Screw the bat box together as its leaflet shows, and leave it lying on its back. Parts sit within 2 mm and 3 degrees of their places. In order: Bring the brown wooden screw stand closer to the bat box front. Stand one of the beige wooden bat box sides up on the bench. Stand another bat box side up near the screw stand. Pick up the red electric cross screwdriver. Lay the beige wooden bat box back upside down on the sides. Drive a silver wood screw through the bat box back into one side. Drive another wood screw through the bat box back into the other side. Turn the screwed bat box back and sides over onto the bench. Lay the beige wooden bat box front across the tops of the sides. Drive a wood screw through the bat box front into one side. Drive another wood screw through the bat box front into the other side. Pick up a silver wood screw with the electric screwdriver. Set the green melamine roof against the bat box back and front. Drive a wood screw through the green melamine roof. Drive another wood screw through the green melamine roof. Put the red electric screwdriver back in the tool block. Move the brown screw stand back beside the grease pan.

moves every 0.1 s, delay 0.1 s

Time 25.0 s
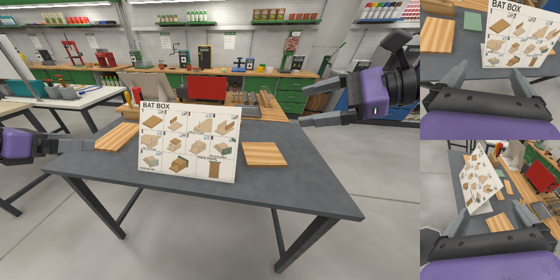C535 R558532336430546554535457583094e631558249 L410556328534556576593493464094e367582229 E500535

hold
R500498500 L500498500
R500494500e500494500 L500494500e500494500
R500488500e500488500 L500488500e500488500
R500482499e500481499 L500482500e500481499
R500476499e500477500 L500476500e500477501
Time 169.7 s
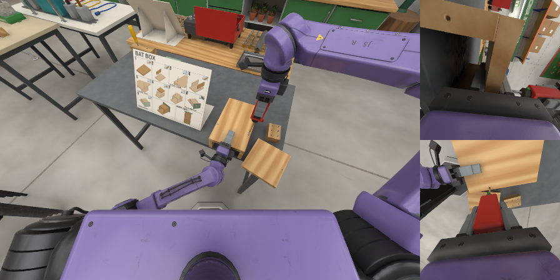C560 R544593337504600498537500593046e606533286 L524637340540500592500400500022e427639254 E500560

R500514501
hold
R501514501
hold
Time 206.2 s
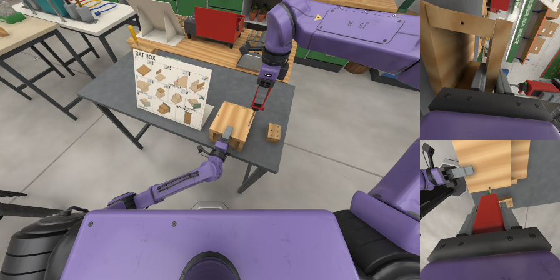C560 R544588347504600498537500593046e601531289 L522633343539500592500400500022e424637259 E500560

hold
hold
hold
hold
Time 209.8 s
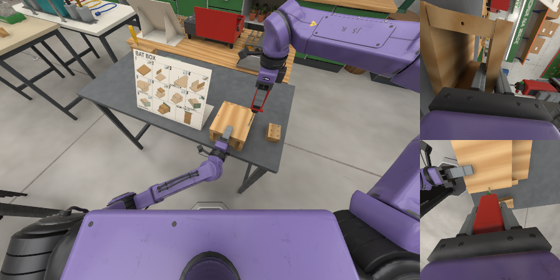C560 R544591347505600498536500593046e601532290 L522633344539500592500400500022e424637260 E500560

R501514503
hold
R502514503500502501500
hold
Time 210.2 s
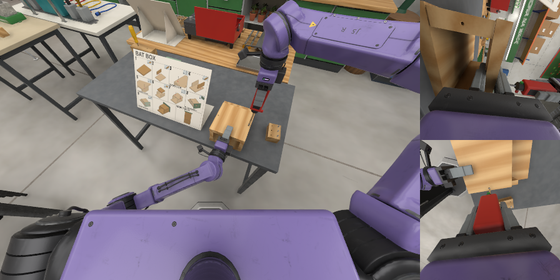C560 R544591347505600498537500593046e601532290 L522633344539500592500400500022e424637260 E500560

hold
R501513503
hold
hold
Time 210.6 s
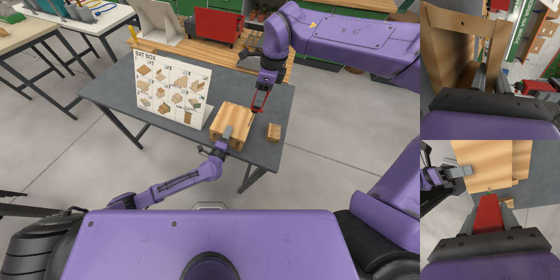C560 R544591347505600498537500593046e601532290 L522633344539500592500400500022e424637260 E500560

R501506502
R501500501 L500501501
R501499501
hold
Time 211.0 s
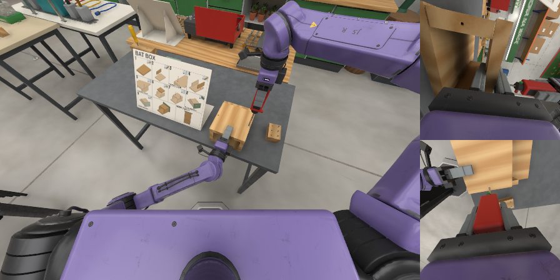C560 R544591346504600497538501593046e601532289 L522632343539500592500400500022e424637258 E500560

hold
R500499500
hold
hold
R500507502 L500501501
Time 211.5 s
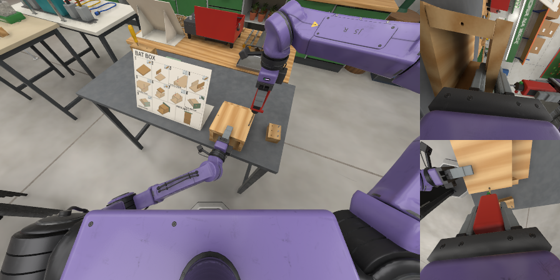C560 R544591346504600497538501592046e602532289 L522633343539500592500400500022e424637258 E500560

R500514503 L500501502
R500515503
hold
R501515503 L501501503
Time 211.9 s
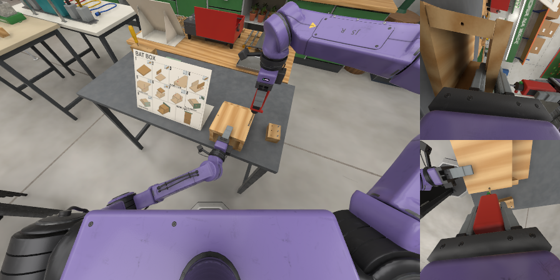C560 R544592348505600498537500593046e601532291 L522633344539500592500400500022e424637260 E500560

hold
hold
R502516503
hold
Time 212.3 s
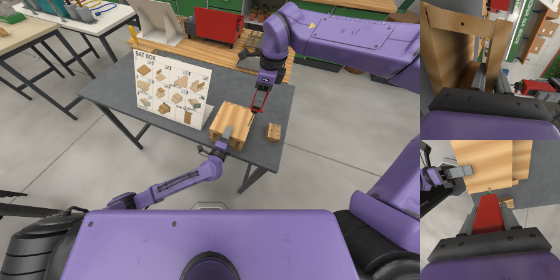C560 R544592347505600498537500593046e601532291 L522633344539500592500400500022e424637260 E500560

hold
hold
hold
hold
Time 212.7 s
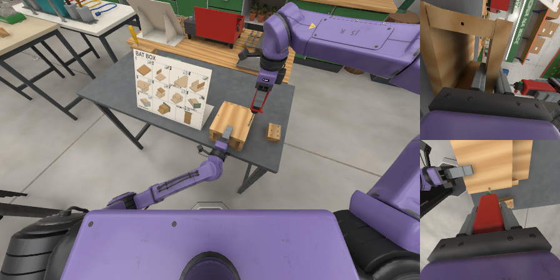C560 R544592347505600498537500593046e601532291 L522633344539500592500400500022e424637260 E500560

R501515503
R501515503
R501515503
hold
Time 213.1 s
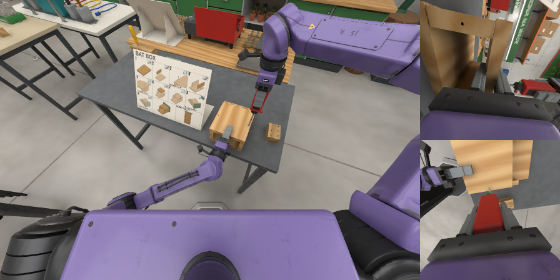C560 R544592347505600498537500593046e601532291 L522633344539500592500400500022e424637260 E500560

hold
R502515503
hold
hold
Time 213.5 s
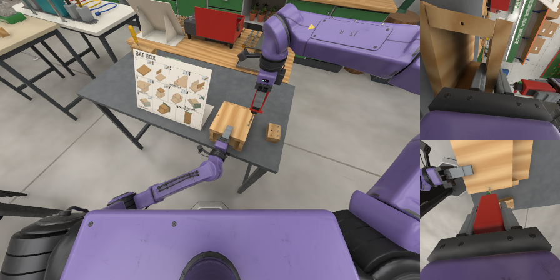C560 R544592347505600498536500593046e601532291 L522633344539500592500400500022e424637260 E500560

R501515503
hold
hold
hold
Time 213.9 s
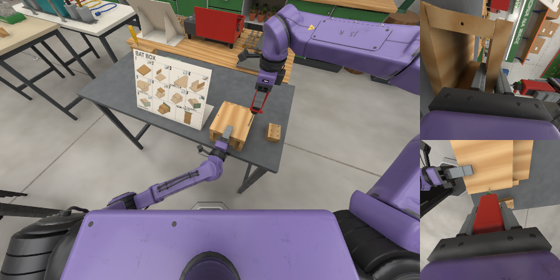C560 R544593347505600498536500593046e601532291 L522633344539500592500400500022e424637260 E500560

hold
hold
R502515503
hold
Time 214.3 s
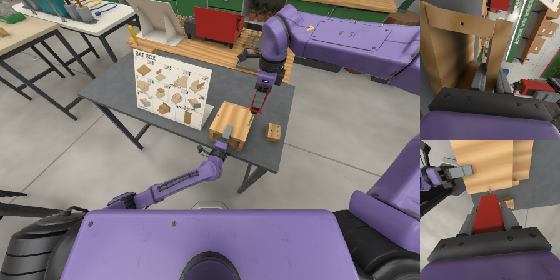C560 R544593347505600498536500593046e601532291 L522633344539500592500400500022e424637260 E500560

hold
hold
hold
R501515503
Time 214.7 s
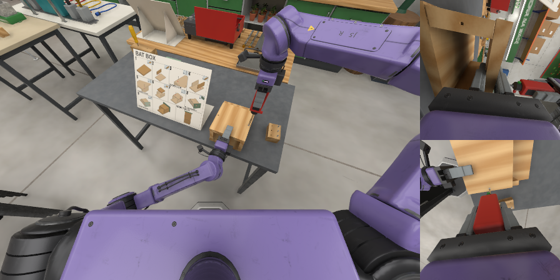C560 R544593347504600498536501593046e601533291 L522633344539500592500400500022e424637260 E500560

hold
hold
hold
hold
hold
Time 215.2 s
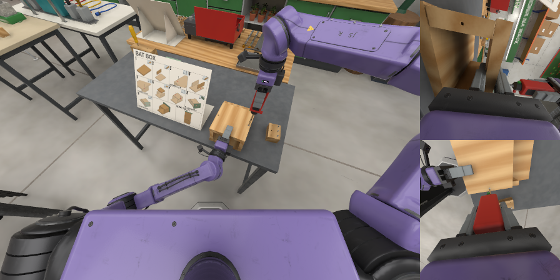C560 R544593347504600498536501593046e601533291 L522633344539500592500400500022e424637260 E500560

R502515503
hold
hold
R501516503
hold
R501515503
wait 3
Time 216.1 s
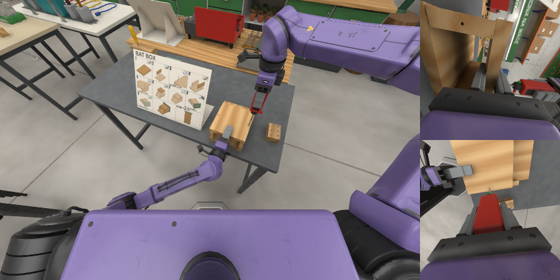C560 R544593347505600498536500593046e601533291 L522633344539500592500400500022e424637260 E500560

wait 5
R502516503
hold
hold
hold
R501512503
R501508502 L500501501e501502496
R502504501
R502499501 L500501500
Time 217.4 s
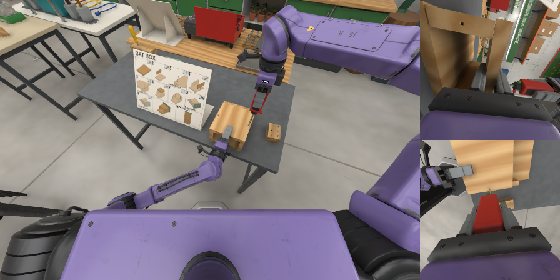C560 R544593347504600497536501593046e601532290 L522632343539500592500400500022e424637258 E500560

R501490500
R503480501
R517478502501499501500
R534485503501498502500
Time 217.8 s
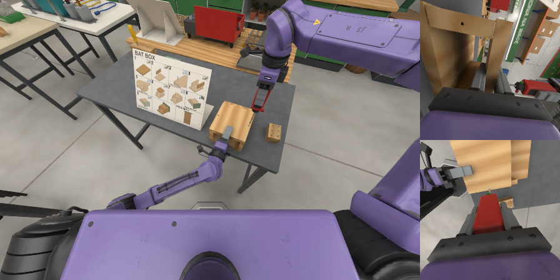C560 R546588347504600498538500593046e602531287 L522632343539500592500400500022e424637258 E500560

R549500507501498503500
R554512509501499502500
R555521512
R554524513
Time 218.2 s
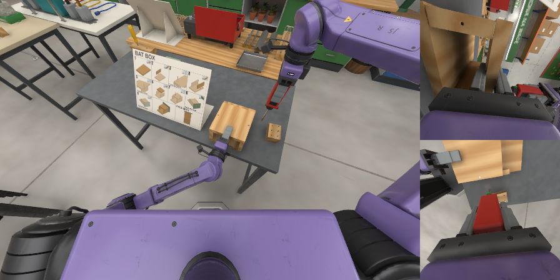C560 R564590350500600499536501593046e611535281 L522632343539500592500400500022e424637258 E500560

R555524513500501498500
R554522513499501497500
R546522511499502497500
R535522508
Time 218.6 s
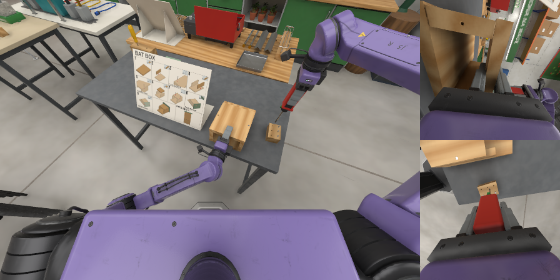C560 R583599355503600498537501593046e616540280 L522632343539500592500400500022e424637258 E500560

R520516504500501498500
hold
hold
hold
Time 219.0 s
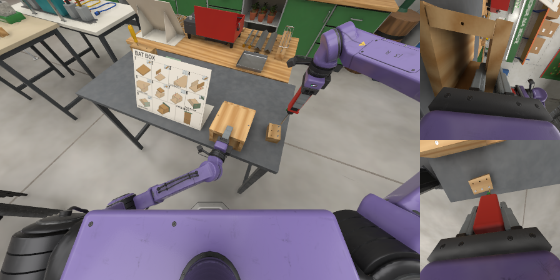C560 R588603356504600498538500593046e617541279 L522632343539500592500400500022e424637258 E500560

hold
R500499500
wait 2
R499503500
R499507500499500500500
R499510500
R499509500
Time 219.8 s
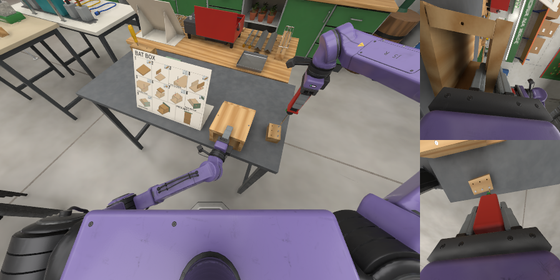C560 R588605356504600498538501593046e617542280 L522632343539500592500400500022e424637258 E500560

R499509500
R499508499
R499507499
hold
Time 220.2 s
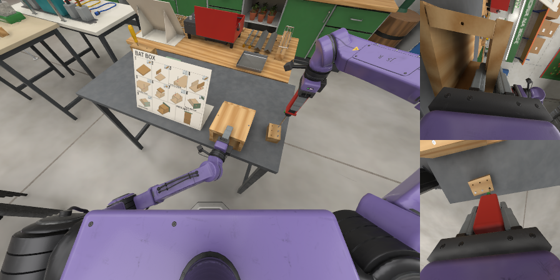C560 R587607357504600498538500593046e617543281 L522633343539500592500400500022e425637258 E500560

hold
R501504500
R501499500
R501493500
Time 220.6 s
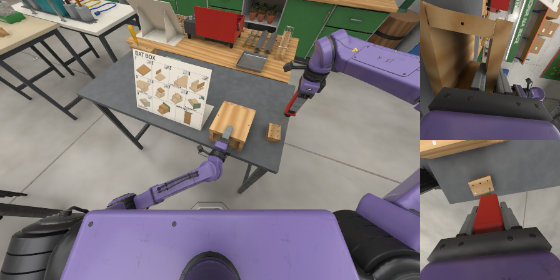C560 R587607356504600498538500593046e617543281 L522632343539500592500400500022e424637258 E500560

R500484500
R500473500
R500465500
R497460501
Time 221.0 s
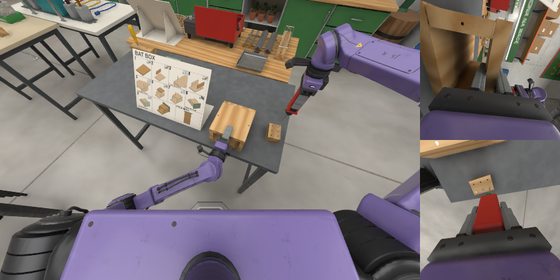C560 R587602356504600497538501593046e616540280 L522632343539500592500400500022e424637258 E500560

R482460502500501500500
R464462504499502500500
R451463505
R447464505498502500500
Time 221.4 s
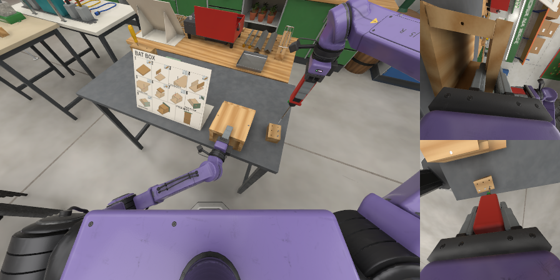C560 R580588357504600497539501592046e609533282 L522632343539500592500400500022e424637258 E500560

R447465504499502500500
R447467503499502500500
R444473502
R441480502
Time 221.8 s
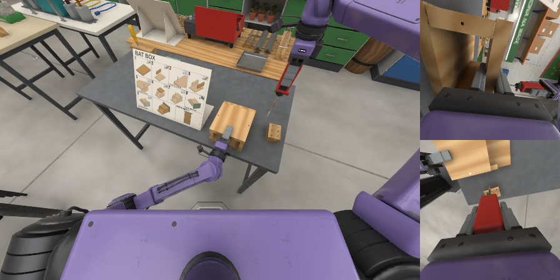C560 R561576358504600495541503591046e597527288 L522632343539500592500400500022e424637258 E500560

R439490503
R438496504501499500500
R437501505
R437503505501498501500
